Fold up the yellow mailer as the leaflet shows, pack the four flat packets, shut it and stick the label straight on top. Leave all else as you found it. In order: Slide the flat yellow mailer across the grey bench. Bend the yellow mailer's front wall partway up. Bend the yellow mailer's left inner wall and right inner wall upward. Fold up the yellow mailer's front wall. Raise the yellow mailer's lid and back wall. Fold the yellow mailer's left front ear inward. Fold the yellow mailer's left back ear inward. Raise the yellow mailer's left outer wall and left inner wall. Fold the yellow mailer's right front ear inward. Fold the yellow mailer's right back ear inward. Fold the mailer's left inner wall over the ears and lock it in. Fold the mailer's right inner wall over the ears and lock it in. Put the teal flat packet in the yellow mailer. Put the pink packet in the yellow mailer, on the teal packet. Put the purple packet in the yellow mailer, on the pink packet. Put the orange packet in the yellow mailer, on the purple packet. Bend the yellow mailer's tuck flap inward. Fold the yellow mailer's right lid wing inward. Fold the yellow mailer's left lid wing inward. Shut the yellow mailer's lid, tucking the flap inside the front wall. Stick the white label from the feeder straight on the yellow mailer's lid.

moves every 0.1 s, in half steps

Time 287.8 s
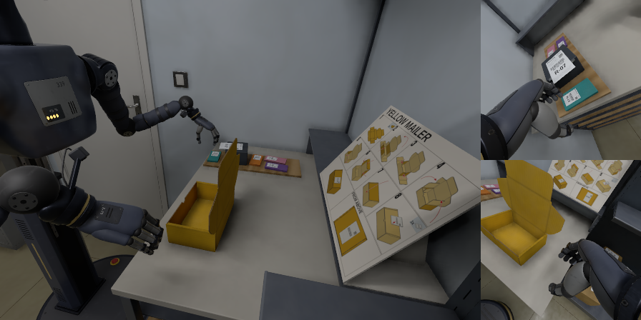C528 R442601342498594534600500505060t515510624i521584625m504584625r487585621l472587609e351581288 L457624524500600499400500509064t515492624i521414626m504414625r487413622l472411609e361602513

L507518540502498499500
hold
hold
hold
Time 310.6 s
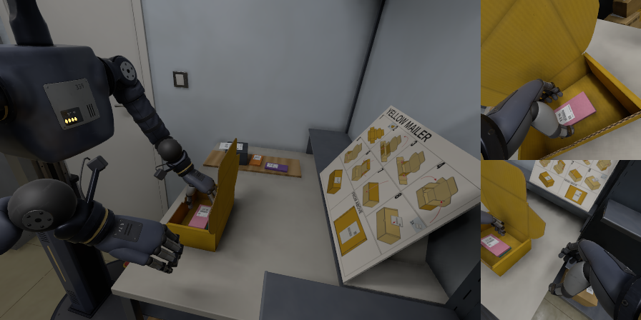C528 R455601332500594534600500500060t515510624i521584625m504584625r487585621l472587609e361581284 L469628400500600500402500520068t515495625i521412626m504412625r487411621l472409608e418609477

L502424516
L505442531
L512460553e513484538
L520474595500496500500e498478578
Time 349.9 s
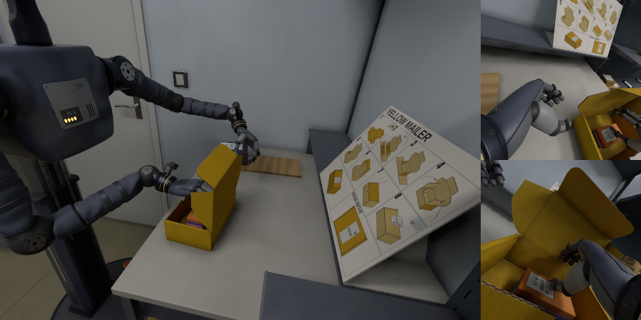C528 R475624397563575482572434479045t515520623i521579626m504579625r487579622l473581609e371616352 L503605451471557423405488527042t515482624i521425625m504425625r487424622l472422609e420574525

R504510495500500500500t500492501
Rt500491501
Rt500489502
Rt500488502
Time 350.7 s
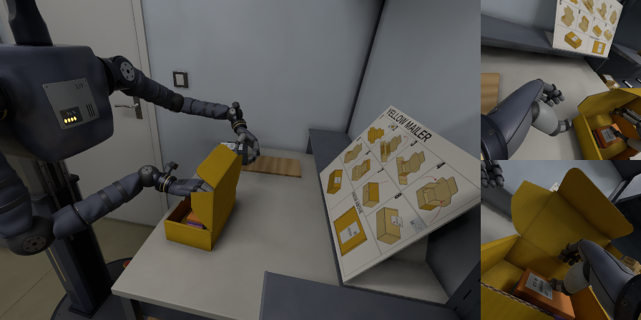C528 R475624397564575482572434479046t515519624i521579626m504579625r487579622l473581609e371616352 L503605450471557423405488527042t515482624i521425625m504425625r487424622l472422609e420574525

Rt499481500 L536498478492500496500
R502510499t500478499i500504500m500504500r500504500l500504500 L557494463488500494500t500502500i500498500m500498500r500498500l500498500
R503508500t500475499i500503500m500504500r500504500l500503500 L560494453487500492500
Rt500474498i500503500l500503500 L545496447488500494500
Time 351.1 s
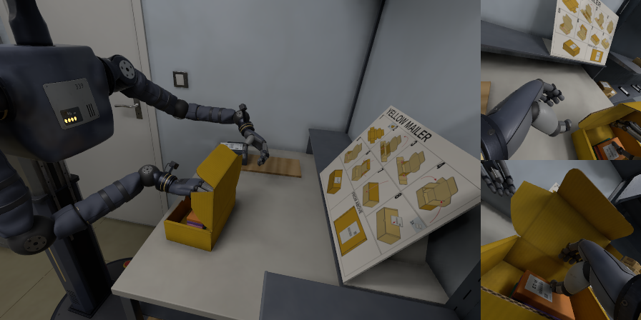C528 R476623397564575482572434479052t515516624i521583626m504583625r487583622l473585609e372616353 L511604445472553420404492528045t515483624i521424625m504423625r487423622l472421609e428580516

Rt501475498m500502500 L514496438
Rt501475497 L485498436499498498500
R496514501t501475497 L470500452
Rt502474497 L462500476
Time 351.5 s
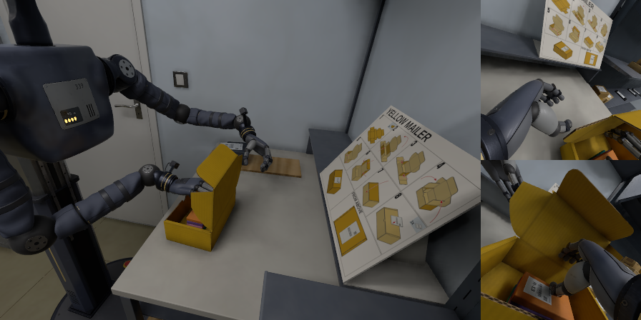C528 R476623397564575482572433479058t514512624i521585626m504585625r487585622l473588609e372616353 L512603431474550418404496528046t515484624i521423625m504423625r487422622l472420609e429584512

Rt502475497 L447500499
Rt502476497 L435500510t500501500i500499500r500499500
Rt502478497 L438500506e458482541
Rt502482497 L450500492t500504500m500499500l500499500e471484529
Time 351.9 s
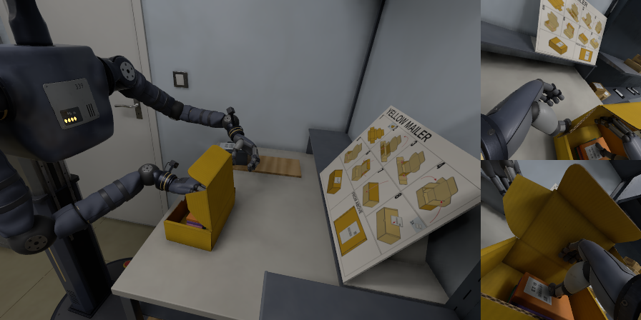C528 R476623397564575482572433479060t516510624i521585626m504583625r487585622l473588609e372616353 L501603431475550417404496527044t515481624i521423625m504423625r487422622l472420609e421581520

Rt502485497m500503500 L463502477e485492513
Rt502487498 L475502466t502507501e497500502
Rm500503500 L483502460t502508501e505506494
Rm500503500 L489500461t502507501i500501500m500501500r500501500l500501500e510508490
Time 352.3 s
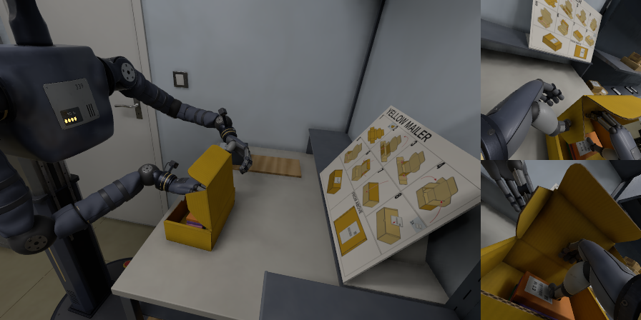C528 R476623397564575482572434479061t516509622i521585626m504585625r487585622l473588609e371616353 L494603427474550417404496527045t514482624i521422625m504422625r487421622l473419609e419580521

Rt501487499 L492500462e510508490
L494498462t502501500r500504500l500504500e511508487
Rm500499500 L496498464t502492499i500503500m500501500r500503500e512508486
L499500468t502485498i500506499m500502499r500504500l500504500
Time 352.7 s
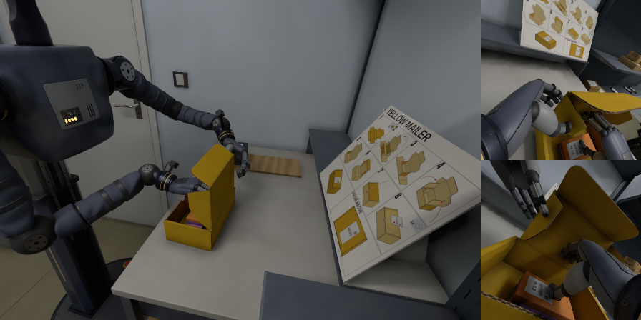C528 R476623397564575482572434479063t516509622i521585626m504587625r487585622l473588609e372616353 L491603418474550418404496528047t514485624i521424625m504423625r487425622l473423609e422582519

Rt500488499 L505500474t501491499i500503499
L509502481t501495500i500502500m500502500r500504500l500504500
L511502487t501498500i500502500m500503500r500504500l500504500
L508502491
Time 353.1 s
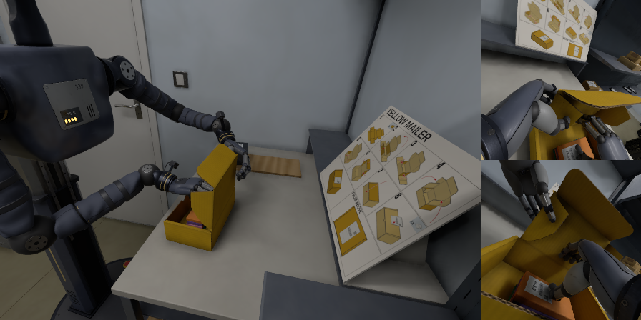C528 R476623397564575482572434479062t516509621i521585626m504586625r487585622l473588609e372616353 L492603414474550417404496528035t515476623i521427625m504425625r487428622l473426609e424584516

L505502494t501497500i500502500m500502500r500503500l500503500
Rt499488500 L505502494t501497500i500502500m500502500
Lt501496500i500502500r500502500l500502500
L505502496i500502500m500502500r500502500l500502500
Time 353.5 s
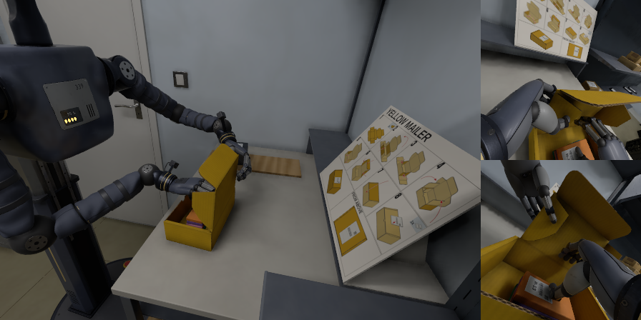C528 R476623397564575482572434479062t516509621i521585626m504586625r487585622l473588609e372616353 L493603413474550417404496528030t515474623i521431625m504428625r487432622l473430609e425584515

Lt501497500i500502500m500502500r500502500l500502500
Lt500497500i500502500m500502500r500502500l500502500
L502502496t500497499i500502500m500502500r500502500l500502500
Rt499488500 Lt500496499i500502500m500502500r500502500l500502500
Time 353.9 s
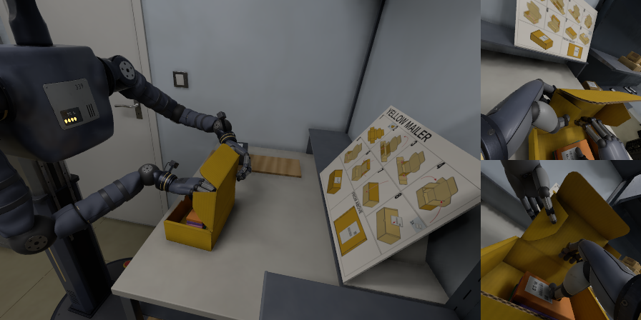C528 R476623397564575482572434479062t516509621i521585626m504586625r487585622l473588609e372616353 L493603413474550417404496528025t515472623i521433625m504431624r487434622l473432609e425584515

L503500498
Rt498488499 Lt501496500i500502500m500502500r500501500l500501500
Lt501495499i500502499r500501500l500501500
L503502498t501493499i500503499m500502500r500501500l500502500
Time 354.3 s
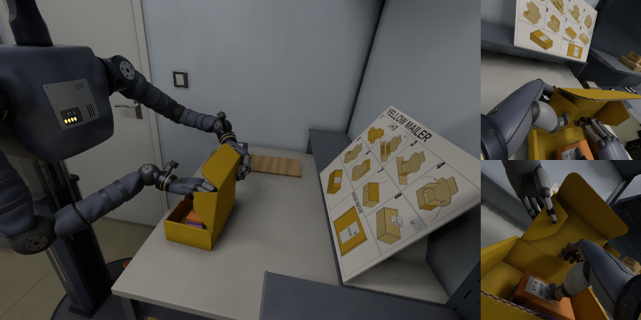C528 R476623397564575482572434479062t516509621i521585626m504586625r487585622l473588609e372616353 L493603413474550417404496528020t515469623i521436624m504433624r488436622l473434609e425584515

Lt501493499i500503500m500503500r500502500
Rt498488500 Lt501493499i500504500
Lt501492498i500505499m500503499r500502500l500502500
Lt501491497i500507498m500503499r500503500l500503500
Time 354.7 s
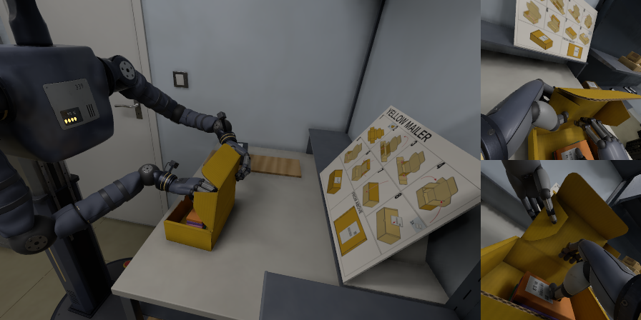C528 R476623397564575482572434479062t516509621i521585626m504586625r487585622l473588609e372616353 L493603413474550417404496528013t515465623i521438624m504436624r488438622l473436609e425584515

Lt501490497i500507498m500503499
Lm500503500
Lt500492498i499506499r500501500l500501500
Lt500491497i499507498m500503500r500502500l500502500
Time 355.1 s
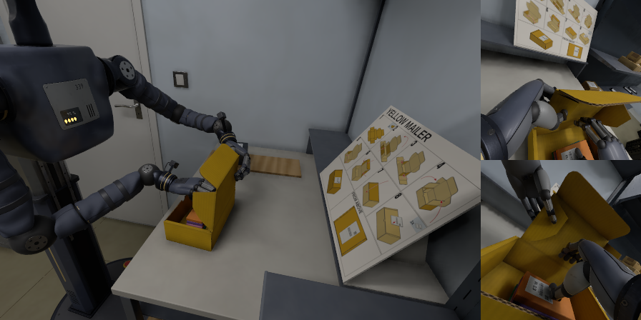C528 R476623397564575482572434479062t516509621i521585626m504586625r487585622l473588609e372616353 L493603413474550417404496528005t516461622i521441624m504440624r488441622l473439609e425584515

Lt501490497i500508498
Lt501489496i500509497m500503499r500502500l500502500
Lm500503499r500502500l500502500
Lt501488496i499509497r500503499
Lr500504498
Ll500501500
Lt501487495i500509497m500503499
Lt501486495i500510497r501502499
L503504498500500500500
hold
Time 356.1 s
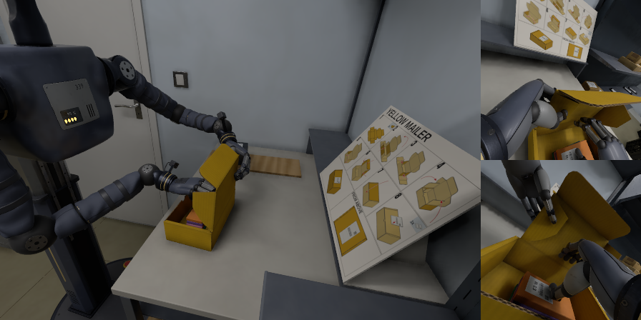C528 R476623397564575482572434479062t515509621i521585626m504586625r487585622l473588609e372616353 L494603413474550417404496528004t516461623i521442625m504442624r488443621l473442609e425585515

L502504499
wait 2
L500504500501500502500
L501504502501500504500t500489496i499508497r500501500l500501500
L501504504502498506500t500496499i500503499m500501500
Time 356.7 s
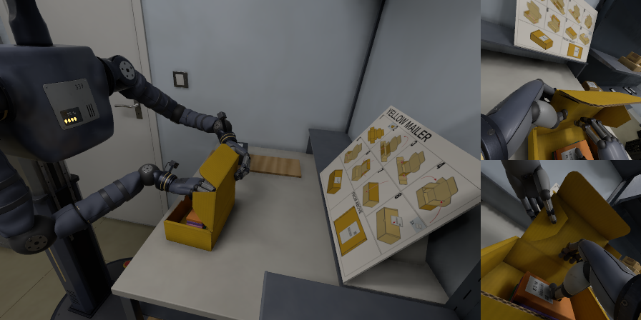C528 R476623397564575482572434479062t515509621i521585626m504586625r487585622l473588609e372616353 L493603413474550417404495528004t516461623i521442625m504442624r488442622l473443609e425584515

Rt499488500 L499504506502498506500t500501500i500499500m500499500r500499500l500499500
L497504510t500502500i500498500m500498500r500498500l500498500
L497502512502500503500t500499500i500499500m500500499r500500499l500499500
L495500516t500499499i500499500m500499500r500500499l500499500
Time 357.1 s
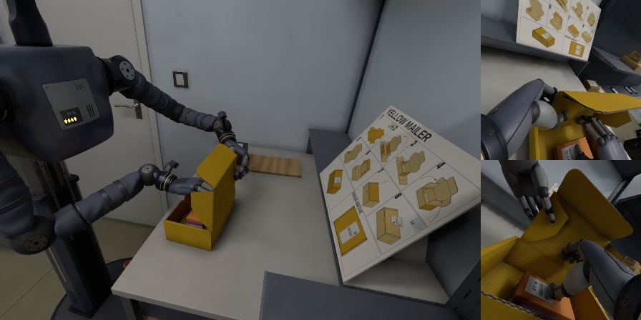C528 R476623397564575482572434479062t516509621i521585626m504586625r487585622l473588609e372616353 L493603414473550418404492527009t516464624i521440625m504440624r488440622l473440609e424583516

L491498519t500502499i500496500m500496500r500497499l500498500
L492498523t500511500i500490501m500490501r500488500l500490500
L500498527t499508500i500496500m500493500r500494499l500492500
L507500530t500515500i500491500m500487500r501492499l500488500
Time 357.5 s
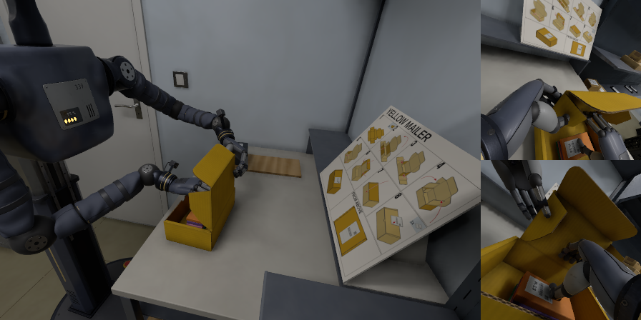C528 R476623397564575482572434479061t516509621i521585626m504586625r487585622l473588609e372616353 L491602419473550418404492527026t515473624i521433625m504432625r488431622l473433610e422581520

L512502531t500510500i500496500m500496500r500497500l500494500
L516502535t500510500i500491500m500494500r500493500l499491500
L516502543t500503501m500498501
L516502563t500500501i500496500
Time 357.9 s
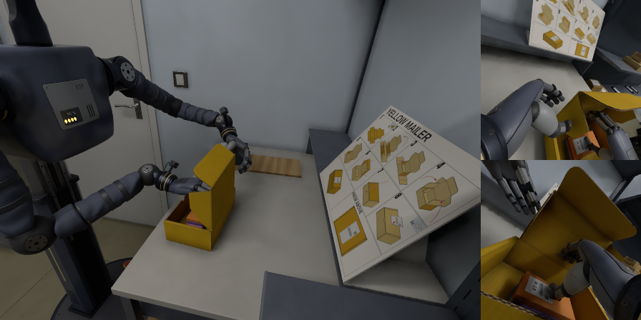C528 R476623397564575482572434479061t516509621i521585626m504586625r487585622l473588609e372616353 L493603426473550418404492527043t515484624i521426625m504425625r488425621l473424610e420579522

R500510497t499493501i500499499m500498500r500499500l500499500 L516502575l500498500
R494504499502498506500t499498503i500499500 L513506552502508499500i500499500
R487492502508494511500t499500503i500495500m500495500r500495500l500496500 L513514518502520496500t500502500i500497500m500498500r500497500l500497500
R474472505517486520500m500495500l500496500e489500485 L521528495504538492500
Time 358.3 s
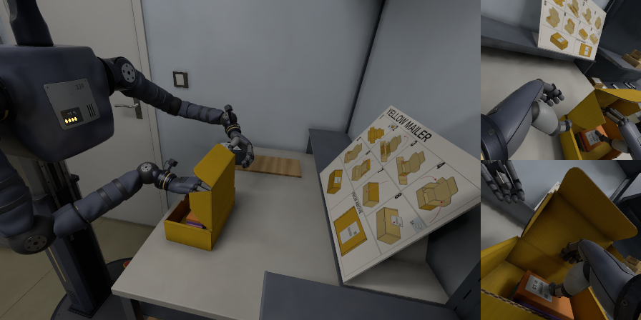C528 R474622398561578486575438479059t515510624i521583625m504583625r487584622l473586610e371616353 L496604439468551420406493533046t515483625i521423625m504423626r488422621l472420610e419579523

R460456507526478528500t500506500i500495500m500495500r500495500l500496500e490500483 L526540488508554487500t500504500i500497500m500497500r500497500l500497500
R453458507534478530500t500508500i500495500m500495500r500495500l499497500e485502483 L531548492508564484500i500497500m500497500r500497500l500497500
R449470505539482529500t500503500i500497500m500498500r500493500l499493500e480502483 L528554494508566484500t500503500i500497500m500497500r500497500
R445484496548484524500t501513498i500491499m500495499r500493500l500493500e473498453 L513554481508558484500t500503500i500497500m500497500r500497500l500498500
